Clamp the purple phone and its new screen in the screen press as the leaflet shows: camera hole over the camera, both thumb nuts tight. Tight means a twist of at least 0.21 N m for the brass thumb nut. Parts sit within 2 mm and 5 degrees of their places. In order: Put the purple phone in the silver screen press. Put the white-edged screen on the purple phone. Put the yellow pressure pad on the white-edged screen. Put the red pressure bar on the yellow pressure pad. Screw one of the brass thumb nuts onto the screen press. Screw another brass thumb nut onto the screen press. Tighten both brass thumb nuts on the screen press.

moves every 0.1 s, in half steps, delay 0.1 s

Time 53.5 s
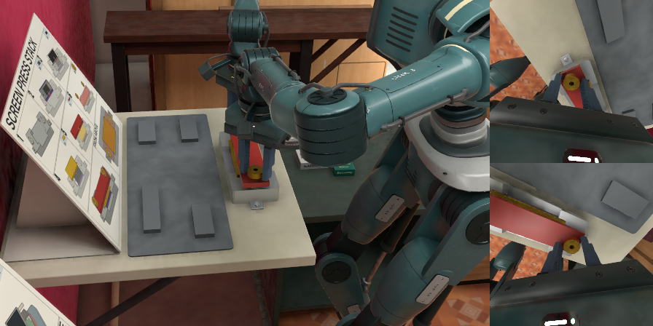C534 R506675542500600500428500570036e511608616 L513674499501600500413500549037e534605428

R500500500500522500500 L500500500500522500500
R500500500500556500500 L500500500500556500500
R502500500498588500500 L500500500500588500500
R502500500498606500500 L500500500500606500500e498486500
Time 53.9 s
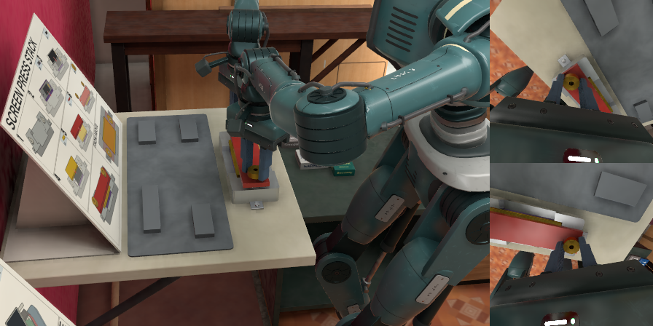C534 R506675542500600500450500586028e511609616 L513674499500600500429500571029e533604428

R502500500498610500500 L500500500500610500500
R502500499498612500500 L500500500500612500500
R502500499498612500500 L500500500500612498500e498488501
R502500499498612500500 L500500500500612498500
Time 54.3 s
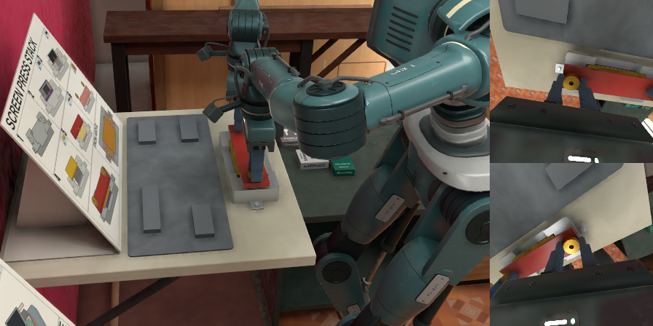C534 R506675542500600500526500597028e512612616 L513674499500600500500500600029e533602428

R503500497498612500500 L500500500500612500500
R501500496498610500500 L500500500500612500500
R501500496498610500500 L500500500500610500500e497488503
R501500496498612501500 L500500500500610500500
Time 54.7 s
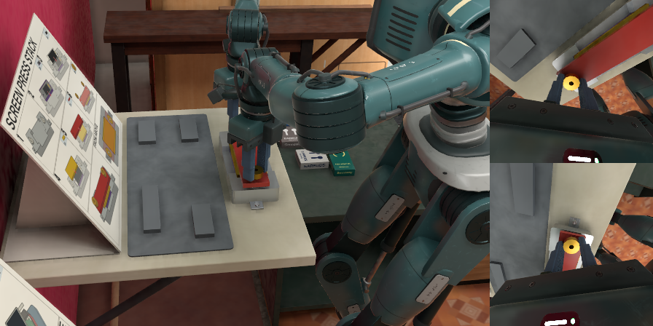C534 R506675543500600501587499549028e513615616 L513674499500600500572500570029e533601429

R501502496498612501500 L500500500500612498500
R499502496498610501500e504512501 L500500500500612498500e500488502
R499502496498610501500 L500500500500610500500
R499502496498612501500 L500500500500612500500
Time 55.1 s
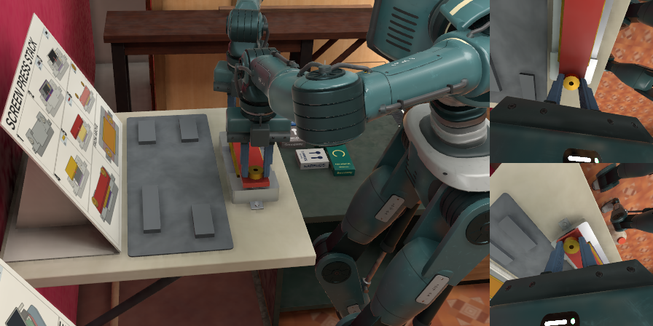C534 R507675543501600501596500473028e514619616 L513674499500600500600500498029e532598429

R499502496498612501500 L500500500500612500500
R499502496498610501500 L500500500500612500500e498490501
R497502497500610502500 L500500500500610498500
R497502497500612502500 L500500500500612498500
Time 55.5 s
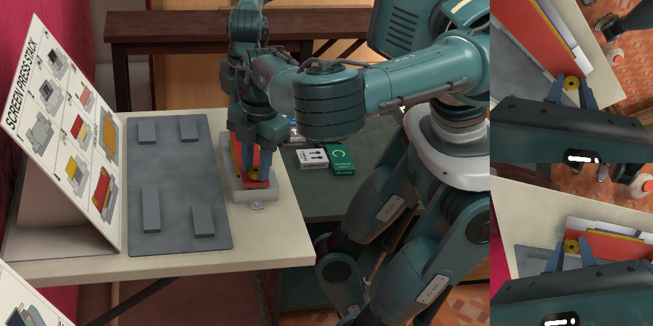C534 R507675543501600500548500412028e515622616 L513674499499600500568500427029e532597430

R497502497500612502500 L500500500500612500500
R497502497500612502500e503514497 L500500500500612500500e497488503
R496502499500612502500e507524496 L500500500500610500500
R498502500500612502500 L500500500500610500500
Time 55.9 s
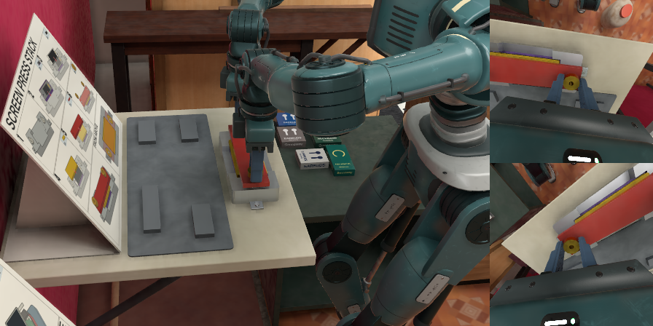C534 R507675542500600500471500404028e517626616 L513674499500600500496500400029e532595430

R498502500500612500500 L500500500500612500500
R498502500500610500500 L500500500500612500500
R498502501500604500500 L500500500500604500500e500490502
R500502502500568500500 L500500500500568500500
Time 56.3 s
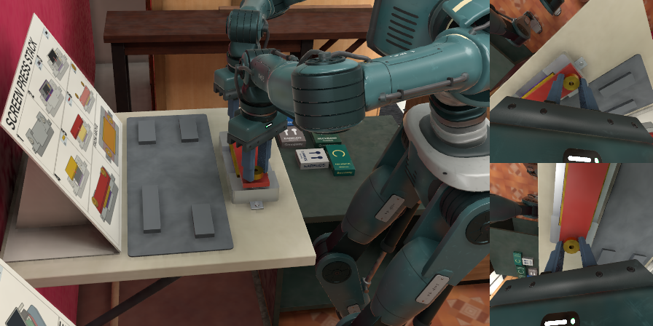C534 R507675542500600500411501454028e519632614 L513674499500600501426500433029e532594430

R500502502
R500502502500504500500
hold
R500502502500498500510 L500500500500498500510
R500502502500490500508 L500500500500490500507
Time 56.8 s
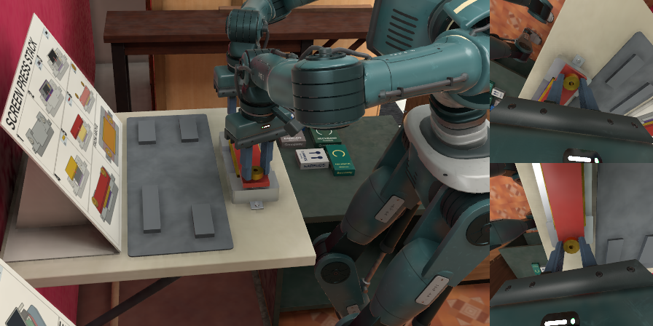C534 R506675542500600500404500473028e519634614 L513674499500600501414500449029e532593430

R500502502500474500500 L500500500500476500500
R500500500500442502500 L500500500500442500500
R500500498500410502500 L500500500500410500500
R500500500500392500500 L500500500500394500500e500504498
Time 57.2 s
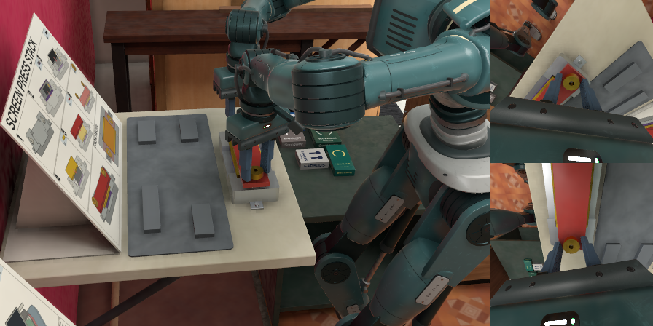C534 R506675542500600500411500454036e519633615 L513674499500600501426500433036e532594430

R500500500500390500500 L500500500500390500500
R500498500500390500500 L500500500500388500500
R500500500500390500500 L500500500500390500500e500506500
R498500500500388500500 L498500500500390500500
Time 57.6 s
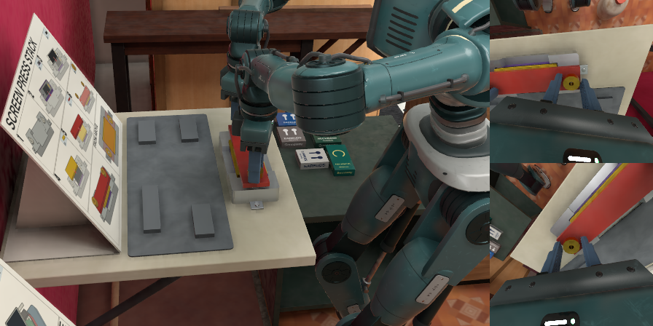C534 R507675542500600500469500405036e517628616 L513674499500600501494501400036e532595430

R500500500500388500500 L500500500500390500500
R500500500500390500500 L500502500500388500500e500506500
R500498500500390502500 L500500500500388500500
R500500500500390500500 L500500500498390500500
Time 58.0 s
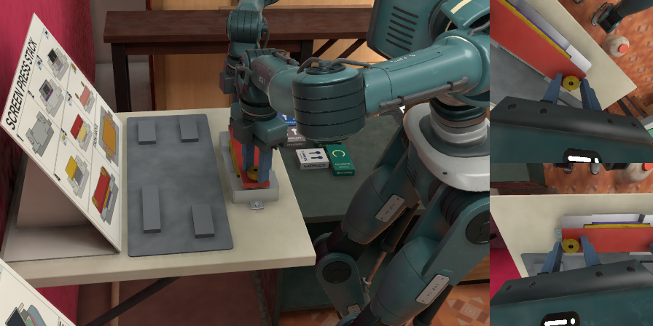C534 R506675542500600500546500411036e516624616 L513674499500600501567501426036e532596429

R500500500502390500500 L500500500498390500500
R498500500502390500500 L500500500500390500500e500504502
R500500500500388500500 L500500500500388500500
R500498500500388500500 L500500498500388500500
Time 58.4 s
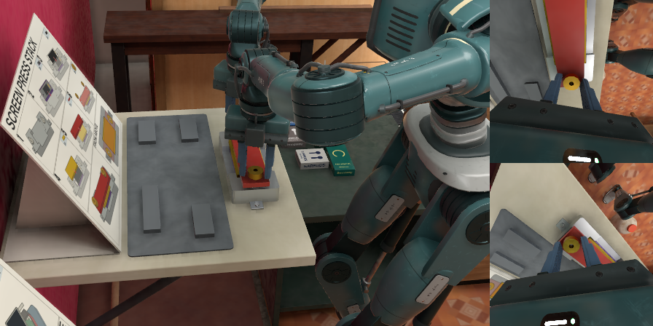C534 R506675542500600500595500470036e514620616 L513674499500600500600500495036e532598429

R500500500500390500500e494476501 L500500500500390500500
R500500500500390500500 L500500500500390502500
R500500500500390500500 L500500500500390502500
R500500500500388500500 L502500500500388500500e503508497
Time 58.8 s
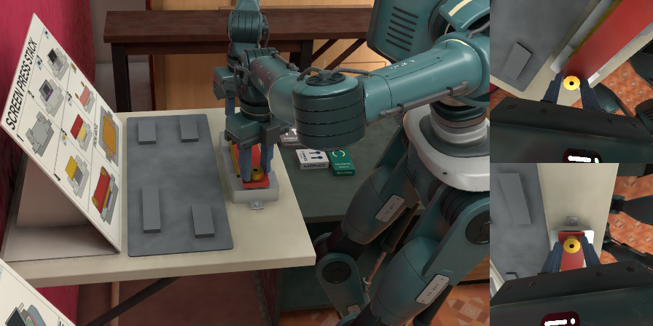C534 R506675542500600500589500547036e513615616 L513674499500600500574500568036e532600429

R500500500500388500500 L500500500500388500500
R500500500502390500500 L500500500500390500500e500504500
R500500500502390500500 L500502500500390500500
R500498498500390500500 L500498500500390502500
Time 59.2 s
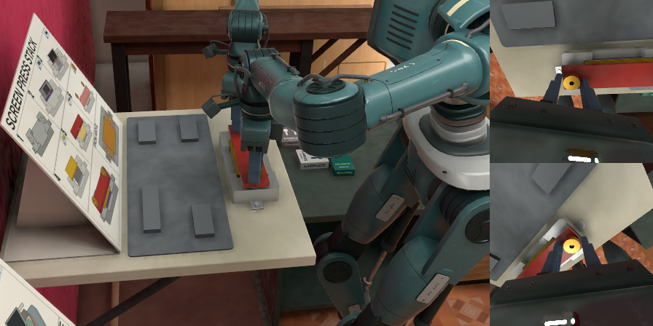C534 R506675542500600500529500596036e512612616 L513674499500600500503500600036e533602429

R500498500500390500500 L500498500500390502500
R500500502502390500500 L502502500500390500500e502510499
R500500500502396500500 L500502500500396500500
R500500498500432500500 L500500500500434500500
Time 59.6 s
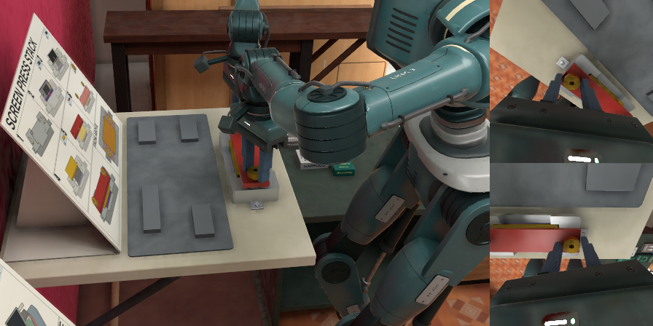C534 R506675542500600500452500588036e512610616 L513674499500600500431500572036e533604428

L500500500500474500500
hold
hold
R500500500500508500482 L500500500500508500483
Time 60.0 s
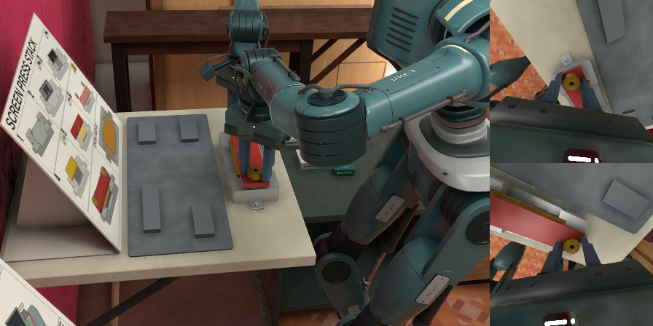C534 R507675542500600500428500570036e511609616 L513674499501600500413501549036e534605428

R500500500500522500500 L500500500500522500500
R500500500500556500500 L500500500500556500500
R500500500500588500500 L500500500500588500500e498486500
R500500500498608500500 L500500500500606500500
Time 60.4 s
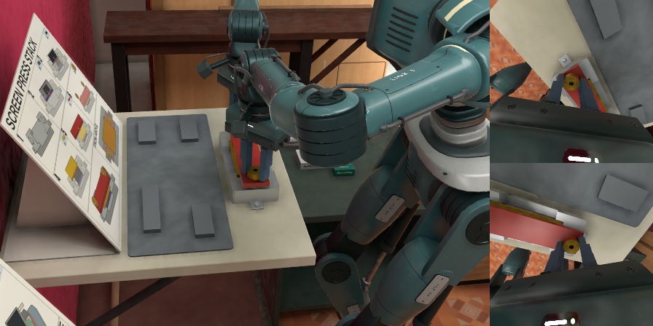C534 R506675542500600500442500582029e511609616 L513674499500600500423500564029e533605428

R500500500498612500500 L500500500500612500500
R500500498498612500500 L500500500500612498500
R500502498498612500500e502510500 L500500500500612498500e498486501
R500502498498612500500 L500500500500612500500
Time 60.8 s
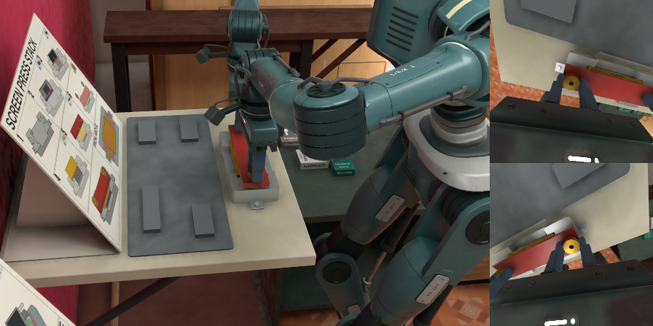C534 R506675542500600500516500599028e512612616 L513674499500600500490500600029e533603428

R500502498498610500500 L500500500500612500500
R501502496498610500500 L500500500500612500500
R501502496498612500500 L500500500500610500500e497484503
R501502496498612501500 L500500500500610498500
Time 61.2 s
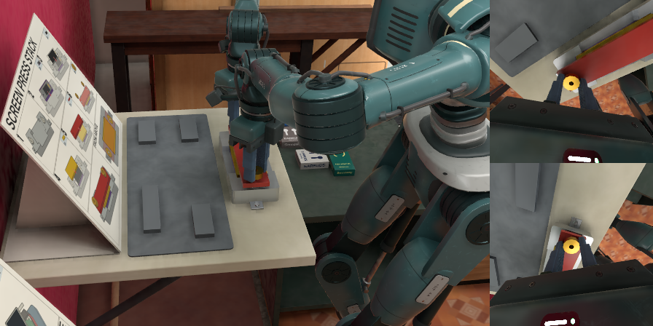C534 R506675543500600501582499558028e513615616 L513674499500600500564500577029e533601429

R501502496498610501500 L500500500500612498500
R499502496498610501500 L500500500500612500500
R499502496498612501500 L500500500500612500500
R499502496498612501500 L500500500500610500500e498488501
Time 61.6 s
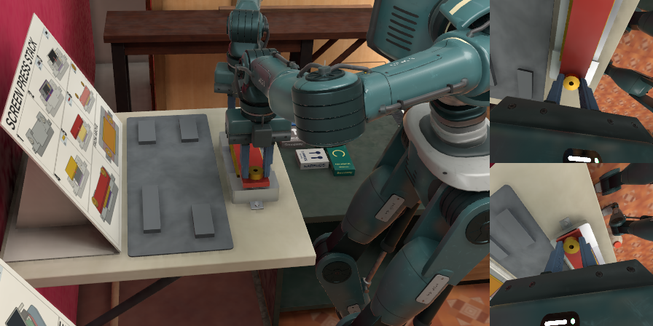C534 R507675543500600501598500482028e514618616 L513674499500600500600500508029e532598429

R499502498498612501500 L500500500500612498500
R499502498498610500500 L500500500500612498500
R499502498498610500500 L500500500500612500500
R499502498498612500500e505514497 L500500500500610500500e497488503
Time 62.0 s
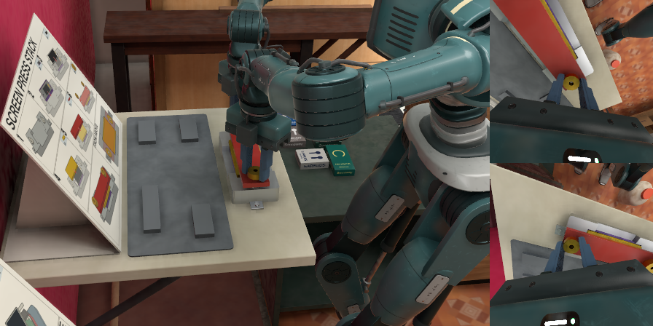C534 R507675542500600500556500417028e515623616 L513674499500600500575500434029e532597430

R499502498500612500500 L500500500500610500500
R499502498500612500500 L500500500500612500500
R498502500500612500500 L500500500500612500500
R498502500500612500500 L500500500500612500500e500490502
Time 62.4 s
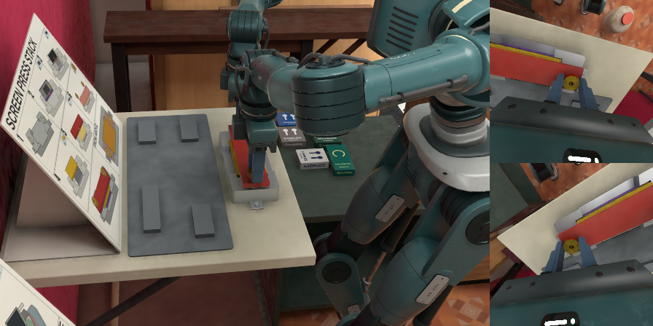C534 R507675542500600500480500402028e517626616 L513674499500600500506500400029e532595430

R498502500500610500500 L500500500500610500500
R498502500500612500500 L500500500500612500500
R500502500500604500500 L500500500500604500500e497490505
R500502500500568500500e513512497 L500500500500568500500
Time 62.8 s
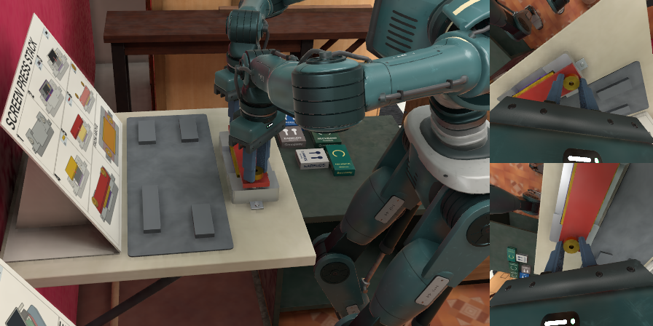C534 R507675542500600500416500445028e518632615 L513674499500600501433500426029e532594430

hold
hold
R500502500500500500500 L500500500500500500500
hold
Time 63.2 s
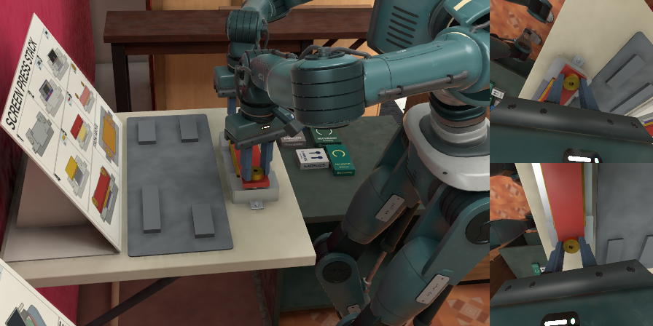C534 R506675542500600500404500473028e520633614 L513674499500600501414500449029e531593431

R500502500500498500510 L500500500498498500510
R500502500500490500507 L500500500500490500507
R500502502500474500500 L500500500500476500500
R500500502500442502500 L500500500500442500500
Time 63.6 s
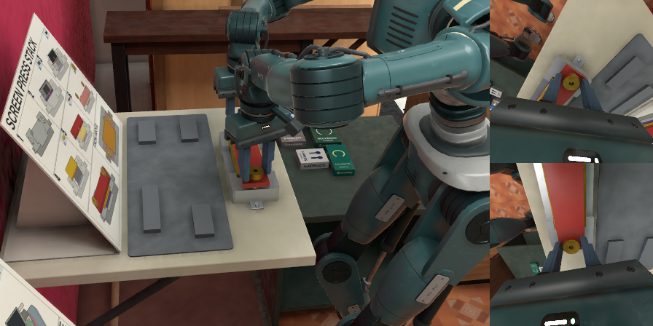C534 R506676542500600500405500469035e520633614 L513674499500600500417500445036e531593431

R500498500500410502500 L500500500500410500500
R500498500500392500500 L500500500500394500500e500502500
R500500500500388500500 L500500500500390500500
R498500500500388500500 L500500500500388502500
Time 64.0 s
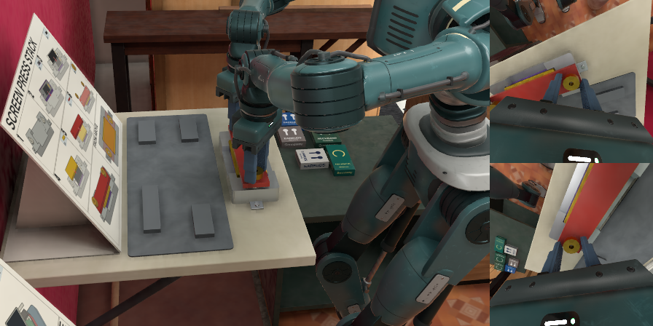C534 R506675542500600500443500418035e518630615 L513674499500600500465500406036e532594430

R500500500500390500500 L500502500500388500500
R500500500502390500500 L500500500500390500500e500504500
R500500500500390500500 L500500500500390500500
R500500500500388500500 L500500500500390500500
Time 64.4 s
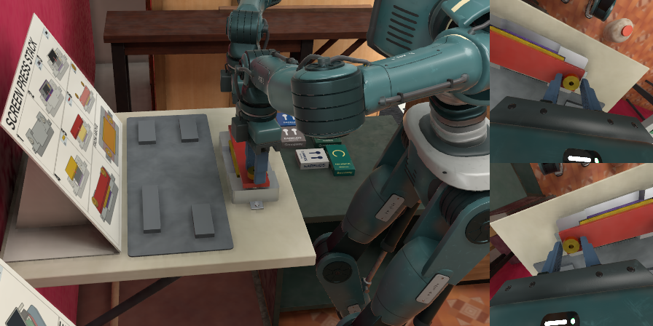C534 R506676542500600500518500402035e516625616 L513674499500600500542500409036e532596430

R500500500500388500500 L500500500500388500500
R500498498500390500500 L500500500500388500500e500506500
R500500500500390500500 L500500500500388500500
R500500500500390502500 L500500500500390500500
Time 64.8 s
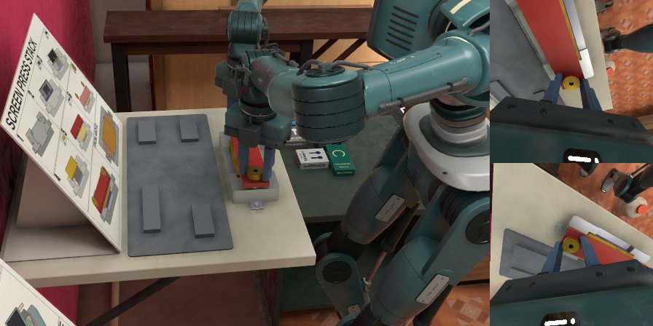C534 R506675542500600500583500444035e515621616 L513674499500600500595500467036e532597429

R500500500500390500500 L500500498500390500500
R500500500500388500500 L500500498500388500500e500504502
R498500500500388500500e494476501 L500500500500388500500
R500500500502388500500 L500500502500390500500
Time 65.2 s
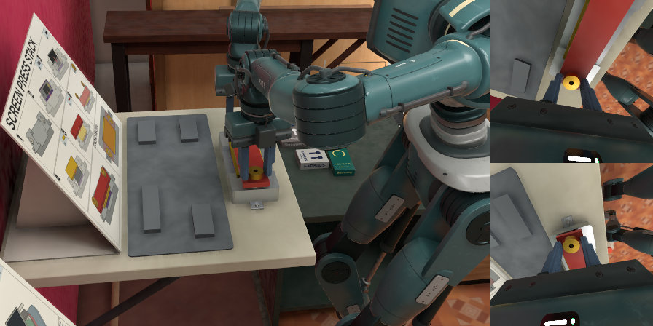C534 R506676542500600500598500520035e514618617 L513674499500600500590500545036e532599429

R500498500502390500500 L500500500500390500500
R502500500500390500500 L500502498500390500500
R498500500500390500500 L500500500500388500500
R498500500500388500500 L500500502500388500500
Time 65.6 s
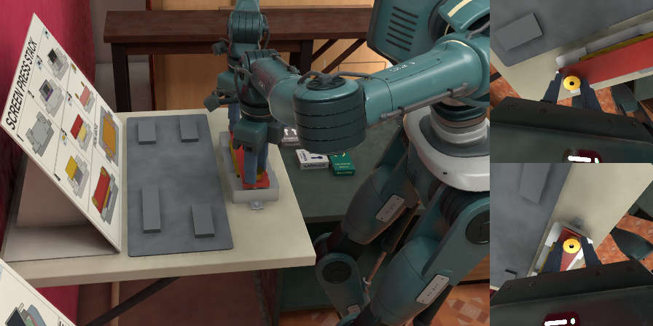C534 R507675542500600500555500584035e513614616 L513674499500600500532500595036e533601429

R500500500502388500500 L500500500500390500500e502508499
R500498500500390500500 L500500500500390500500
R500500500500398500500 L500500500500396500500
R500502500500432500500 L500502500500432500500
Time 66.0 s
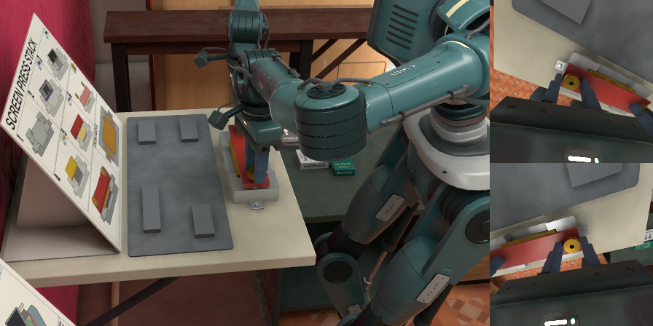C534 R507675542500600500479500598035e512610616 L513674499500600500455500589036e533603428

L500500500
L500500500500496500500
hold
R500500500500502500483 L500500500500502500483
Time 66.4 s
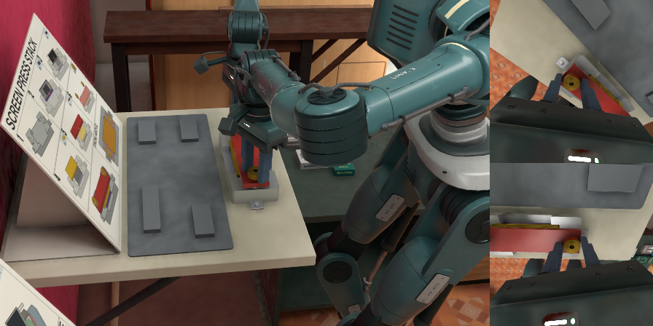C534 R506676542500600500460500591035e512609616 L513674499500600500437500578036e534605428

R500500500500508500500 L502500500500508500500
R500500500500520500500 L502500500500522500500
R500500498500556500500 L502500500500556500500e495486505
R500500498500592500500 L500500500500590500500
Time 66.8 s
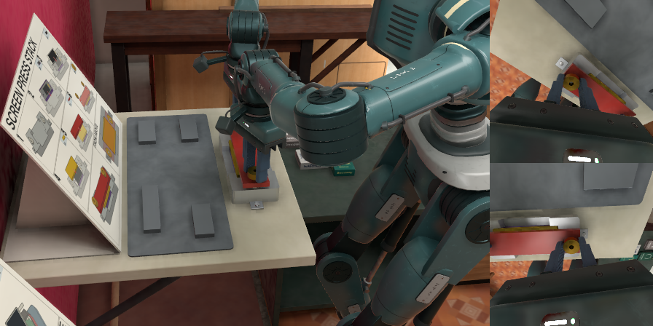C534 R506676542500600500470500595029e512610616 L513674499500600500447500585029e534604428

R500500498498608500500 L500500500500610500500
R502500499498612500500 L500500500500614500500
R502500499498614500500e504510501 L500500500500614500500e497486503
R500500498498614500500 L500500500500614500500
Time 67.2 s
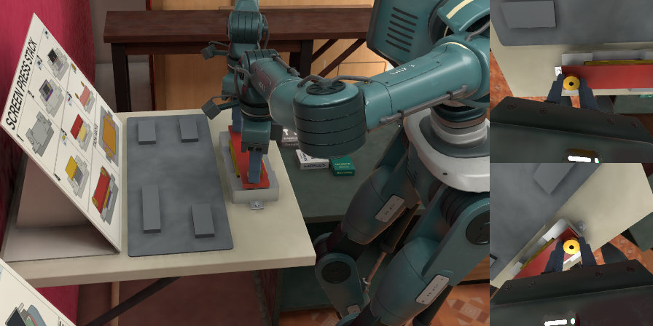C534 R506676543500600501544500590028e512613616 L513674499500600500520500598029e533602428

R501500496498614500500 L500500498500614500500
R501500496498614500500 L500500498500612500500
R501500496498614501500 L500500498498612500500e498488501
R501500496498614501500 L500500500498614500500
